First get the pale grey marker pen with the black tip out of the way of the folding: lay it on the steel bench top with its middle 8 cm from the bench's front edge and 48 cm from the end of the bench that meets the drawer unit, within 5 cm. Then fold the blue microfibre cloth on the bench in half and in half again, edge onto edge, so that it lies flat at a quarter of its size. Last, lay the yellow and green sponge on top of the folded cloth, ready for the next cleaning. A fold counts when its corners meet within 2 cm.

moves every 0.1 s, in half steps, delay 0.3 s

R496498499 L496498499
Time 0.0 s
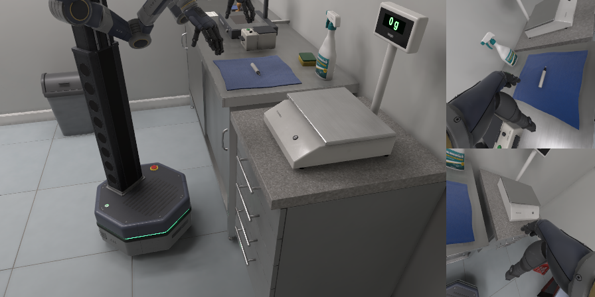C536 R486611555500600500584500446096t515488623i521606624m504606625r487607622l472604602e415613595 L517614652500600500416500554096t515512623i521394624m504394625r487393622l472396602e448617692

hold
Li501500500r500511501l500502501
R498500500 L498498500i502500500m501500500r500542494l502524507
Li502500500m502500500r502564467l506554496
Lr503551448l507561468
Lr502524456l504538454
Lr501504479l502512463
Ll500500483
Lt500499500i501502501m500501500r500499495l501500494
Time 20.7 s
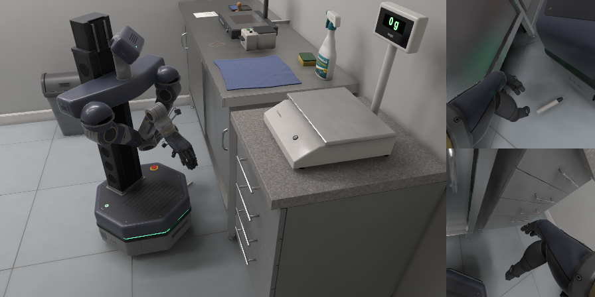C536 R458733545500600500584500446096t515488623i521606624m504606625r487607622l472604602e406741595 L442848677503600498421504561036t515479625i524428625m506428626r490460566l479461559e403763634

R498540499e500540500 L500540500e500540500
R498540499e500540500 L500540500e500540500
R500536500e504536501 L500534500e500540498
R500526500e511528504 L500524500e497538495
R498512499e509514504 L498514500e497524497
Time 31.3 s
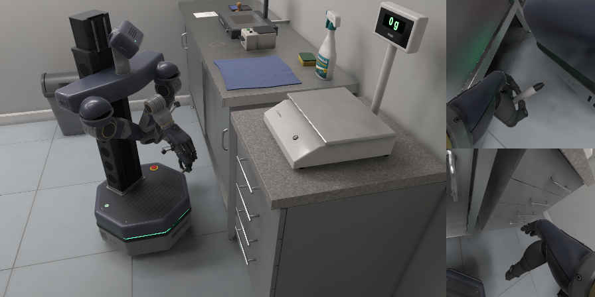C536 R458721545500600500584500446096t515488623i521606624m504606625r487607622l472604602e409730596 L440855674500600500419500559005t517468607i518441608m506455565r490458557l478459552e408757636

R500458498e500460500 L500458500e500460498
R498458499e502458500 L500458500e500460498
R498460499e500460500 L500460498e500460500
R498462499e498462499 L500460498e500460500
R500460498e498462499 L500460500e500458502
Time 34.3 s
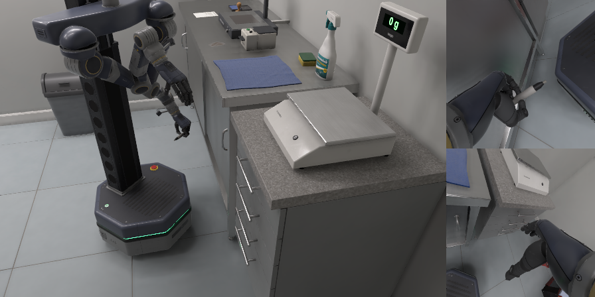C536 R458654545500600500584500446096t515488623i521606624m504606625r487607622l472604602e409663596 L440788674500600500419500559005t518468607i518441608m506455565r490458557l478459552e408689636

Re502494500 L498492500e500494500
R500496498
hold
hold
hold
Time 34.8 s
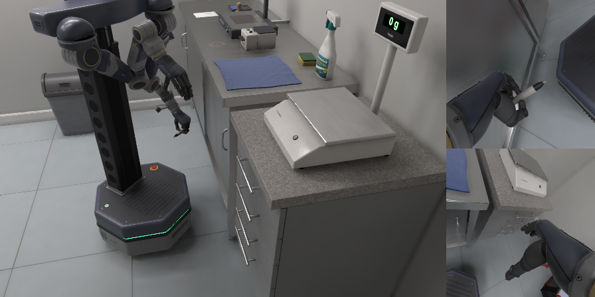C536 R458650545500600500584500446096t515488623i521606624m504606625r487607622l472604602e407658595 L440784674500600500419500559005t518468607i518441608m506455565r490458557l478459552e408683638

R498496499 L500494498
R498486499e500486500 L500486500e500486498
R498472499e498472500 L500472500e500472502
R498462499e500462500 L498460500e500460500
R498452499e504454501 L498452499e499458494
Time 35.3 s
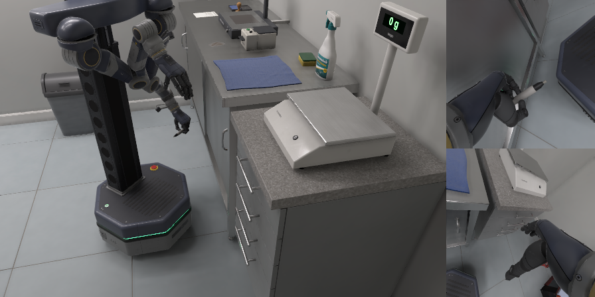C536 R458649545500600500584500446096t515488623i521606624m504606625r487607622l472604602e408658595 L440783674500600500419500559005t518468607i518441608m506455565r490458557l478459552e408683637

R498446499e509448502 L500446498e498458490
R500452498e504452501 L500450500e499458494
R500458498e500458500 L500458500e500458500
R498460499e498460500 L500460498e500458502
R498460499e498460500 L500458498e500458500
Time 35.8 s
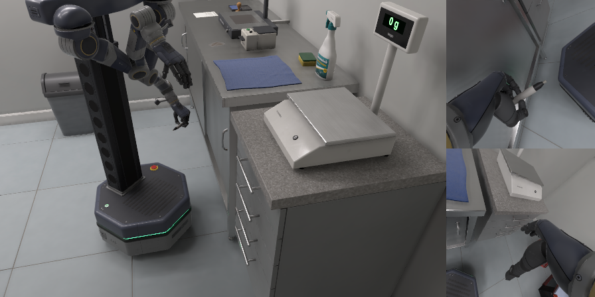C536 R458637545500600500584500446096t515488623i521606624m504606625r487607622l472604602e409647596 L440771674500600500419500559005t518468607i518441608m506455565r490458557l478459552e408674636

R498458499e500460500 L498456500e500458500
R498458499e500460500 L498458500e500458500
R498458499e500458500 L500458500e500458500
R498458500e500458500 L500456498e500458498
R498460500e498460500 L500458498e500458500
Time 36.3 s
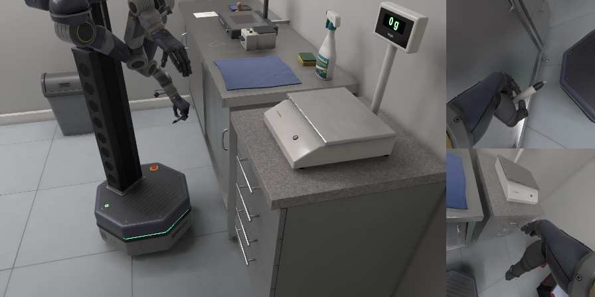C536 R458626545500600500584500446096t515488623i521606624m504606625r487607622l472604602e409635596 L440759674500600500419500559005t518468607i518441608m506455565r490458557l478459552e408662636

R498460499e500460500 L498460499e500458500
R498460499e500460500 L498460500e500460502
R498466499e493466497 L498466500e501460506
R498480499e491480496 L500480498e502468510
L500492498
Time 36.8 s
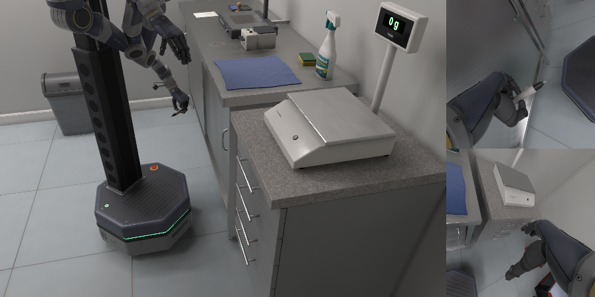C536 R458614545500600500584500446096t515488623i521606624m504606625r487607622l472604602e409624596 L440748674500600500419500559005t518468607i518441608m506455565r490458557l478459552e408651636

hold
L498498500
hold
hold
L499468506500494498500
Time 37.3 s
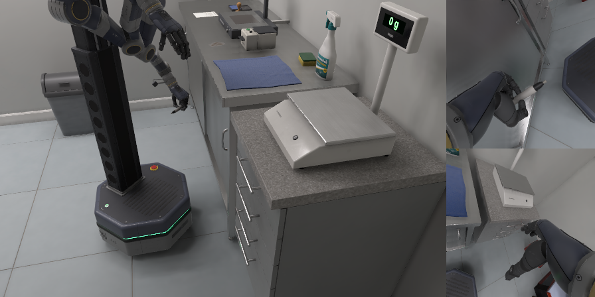C536 R458611545500600500584500446096t515488623i521606624m504606625r487607622l472604602e407619595 L440745674500600500419500559005t518468607i518441608m506455565r490458557l478459552e408645638

L499434515499486496500
L497410521497482495500
L498398525497480495500
L498394525497478495500
L498392525497476495500
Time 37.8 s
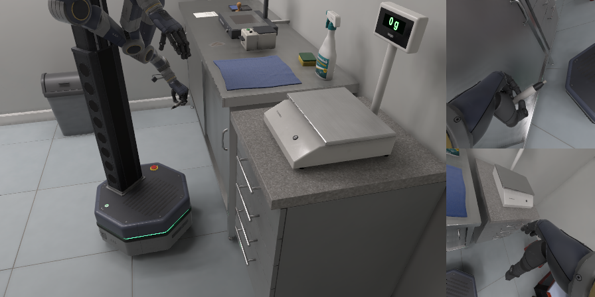C536 R458611545500600500584500446096t515488623i521606624m504606625r487607622l472604602e407619595 L440736677502600500416502554005t518468607i518441608m506455565r490458557l478459552e407644633

L500392527494478493500
L500392527496478493500
L500394527498474492500e502500489
L501394529498472490500e508502492
L503394530497470488500
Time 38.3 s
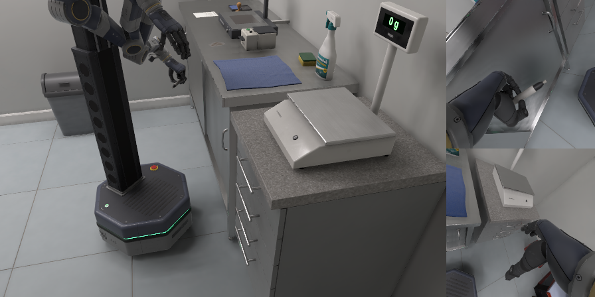C536 R458611545500600500584500446096t515488623i521606624m504606625r487607622l472604602e407619595 L440707684508600498407508535005t518468607i518441608m506455565r490458557l478459552e403642626

L503394530498468490500t499498499i501505497
L503394530500468490500
L505394530499470488500
L509396529499468488500
L516402525500466490500
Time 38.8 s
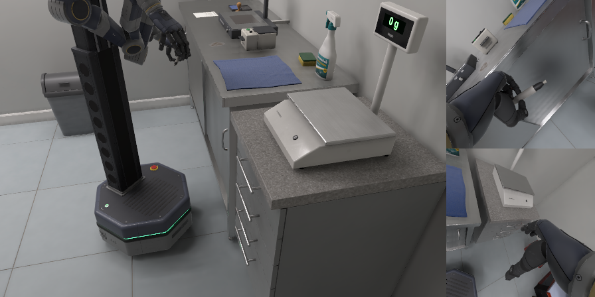C536 R458611545500600500584500446096t515488623i521606624m504606625r487607622l472604602e407619595 L440678692516599500402516508005t518468607i518441608m506455565r490458557l478459552e404642624

L532418513499466494500
L549440499498466499500e546518493
L566466484495466505500e573524485
L577482478494466510500e558516476
L580490473494468512500e504498474
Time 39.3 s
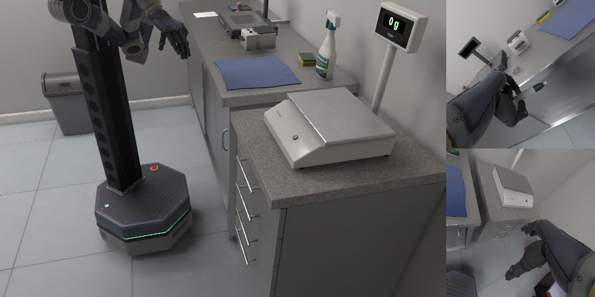C536 R458611545500600500584500446096t515488623i521606624m504606625r487607622l472604602e407619595 L446654698522597505405523478005t517468607i518441607m506455565r490458557l478459552e404643626

L583498468494470512500e477490481
L588502463492470510500e487496497
L594500462492468510500
L594502464493466512500
L593506466494464512500
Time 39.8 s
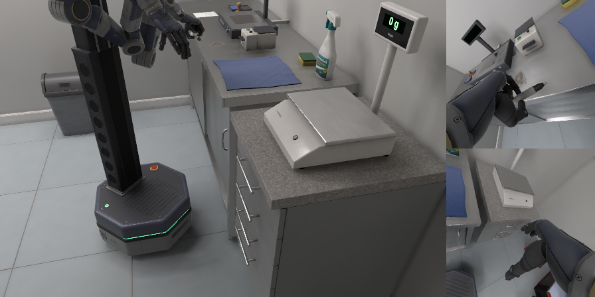C536 R458611545500600500584500446096t515488623i521606624m504606625r487607622l472604602e408619595 L468651692511599505415512449005t517468607i518441607m506455565r490458557l478459552e412645621

L570528475496472509500
L538556485497486505500
L513562493499494502500
L498546499
L496528499
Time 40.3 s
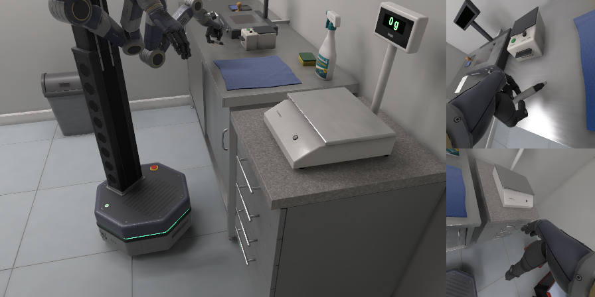C536 R458611545500600500584500446096t515488623i521606624m504606625r487607622l472604602e408619595 L490655683501600500431501427005t517468607i518441607m506455565r490458557l478459552e420648628

L498520499
L498512500
hold
hold
hold
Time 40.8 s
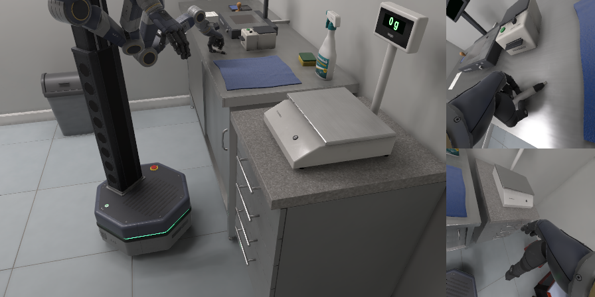C536 R458611545500600500584500446096t515488623i521606624m504606625r487607622l472604602e408619595 L491666683500600500432500426005t517468607i518441607m506455565r490458557l478459552e412646628

hold
hold
L496498499
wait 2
Lt501497499i501504498
Lt500499499i500502499
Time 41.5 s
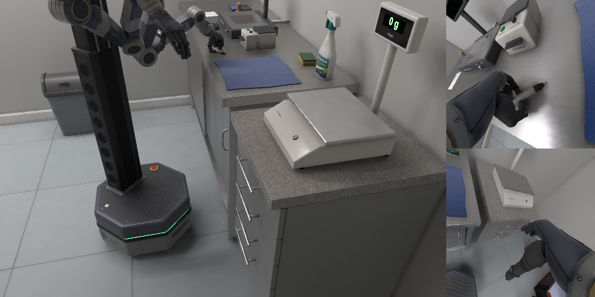C536 R458611545500600500584500446096t515488623i521606624m504606625r487607622l472604602e408619595 L491666683500600500432500426005t517468607i518441607m506455565r490458557l478459552e411646628

Lt500501500i499500500
Lt500502500i500499500
Lt500504501i500497500
Lt500504500i500496499
Lt499508500i499491500m500501503r500500502l500500502
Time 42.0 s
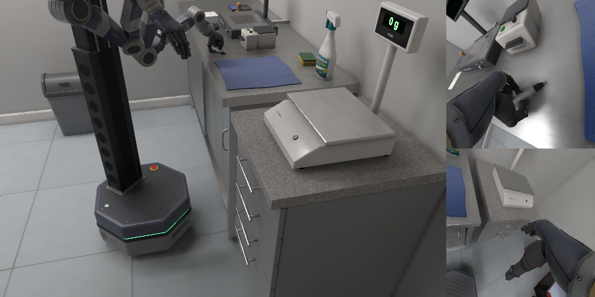C536 R458611545500600500584500446096t515488623i521606624m504606625r487607622l472604602e408619595 L491666683500600500432500426006t517468607i518440608m506455565r490458557l478459552e411646628

Lt499505499m500501505r500501504l501502503
Lm500501507r500501503l501502503
Lm500500506l500501502
Lm500500504r500500502l500500502
Li500499500l500500502
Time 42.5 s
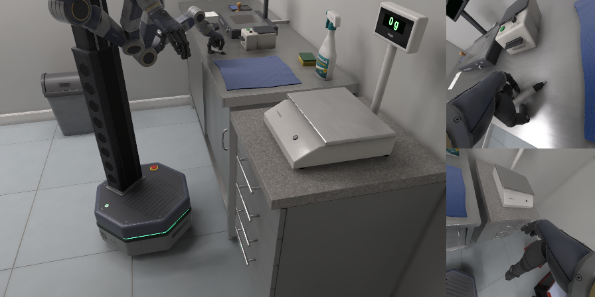C536 R458611545500600500584500446096t515488623i521606624m504606625r487607622l472604602e408619595 L491666683500600500432500426018t517477607i517431608m506456568r490459560l479460555e411646628

Lm500500501r500500502
Lr500500502l500500502
Lr500500502
L498486499r500500502
L498468499l501500501
L498450499r500501501
L498434499r500501501
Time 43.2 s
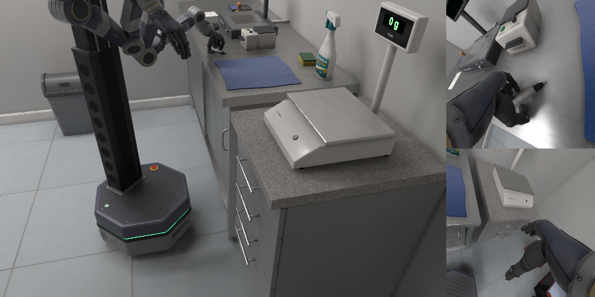C536 R458611545500600500584500446096t515488623i521606624m504606625r487607622l472604602e408619595 L491666683500600500432500426019t516477606i517429608m506456574r490459564l478461558e411646628

L498434500
L498446500
L498466499
hold
hold
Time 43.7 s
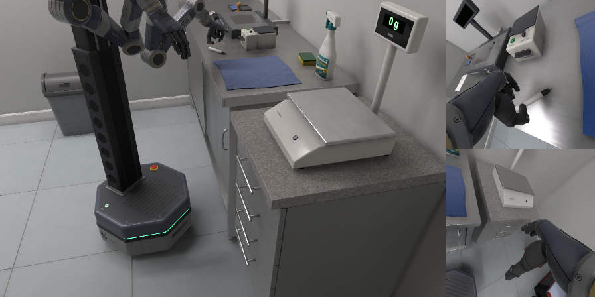C536 R458611545500600500584500446096t515488623i521606624m504606625r487607622l472604602e408619595 L491652683500600500432500426019t516477606i517429608m506456574r490460566l479461559e423648628

hold
hold
Lt501501502i499499503m500500502
Lt501507510i499491512m499499514r500500503l500501501
Lt501519517i501478517m498486535r499500526l502504514
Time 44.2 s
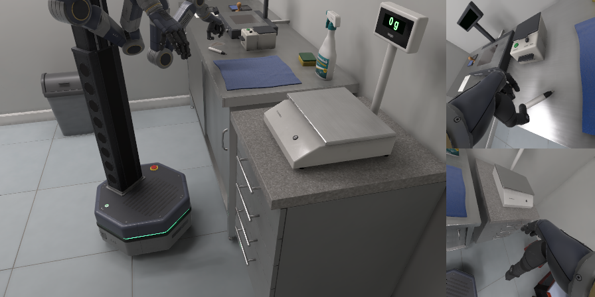C536 R458611545500600500584500446096t515488623i521606624m504606625r487607622l472604602e408619595 L491648683500600500432500426019t516477606i517429608m506456574r490460566l479461559e428649628

Lt501528515i502470512m498455547r496468553l499488540
Lt499528506i505477504m499446535r495445551l493456546
Lt498517500m500456515r498435527l492436528
Li503496500m500475502r501466505l493449505
Lt498503500m500488500r502483498l499477495
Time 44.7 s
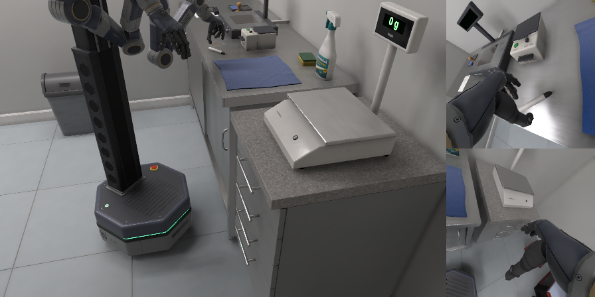C536 R458611545500600500584500446096t515488623i521606624m504606625r487607622l472604602e408619595 L491648683500600500432500426069t518500625i518401625m504431619r488448609l479460589e428649628

Lr501493498l500490495
Rt500501500i500499500m500499500r500499500 Lt499498501i500501501m500500499r500497499l501497498
R505504505500492500500t500509501i500491501m500491500r500491500l500493504 L509496488500508500500t500487501i500508501m500510500r500509499l500507503
R517510512500478500500t500511501i500487501m500488500r500488500l500491505 L529494466500520500500t500489501i500511501m500512500r500512500l500507504
R524516517501468498500t500515501i500486501m500488500r500488500l501491504 L545494448500530500500t500488500i500513500m500512500r500512500
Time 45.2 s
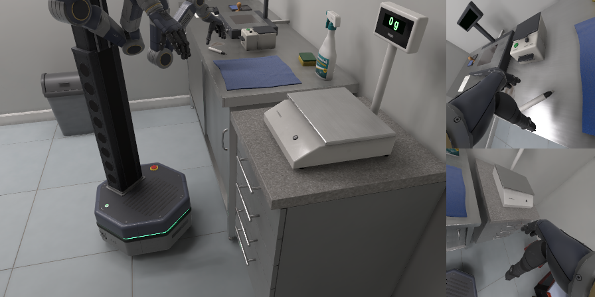C536 R458611545500600500584500446096t515488623i521606624m504606625r487607622l472604602e408619595 L491648683500600500432500426096t515512623i521395625m504394626r488394622l472398604e428649628

R529518520501464498500t500513500i500488500m500488500r500488500l501490504 L552494441500534500500t500493500i500511500m500512500r500512500l501507503
R530518522500462500500t500513500i500489500m500488500r500488500l500492503 L553494438500536500500i500511500m500512500r500512500l501508503
R530518524500462500500t500513500i500490500m500488500r500488500l500487502 L554494440500536498500t500496498i500512500m500512500r500512500l500509502
R530518522500462500500t500512500i500488500m500488500r500488500l500487500e507498496 L554492440500534498500t500489500i500511500m500512500r500512500l500512501
R530518522500462498500t500505500i500494500r500493500l500493499e507498496 L554492440500534498500t500488500i500510500m500511500r500506500l500510500
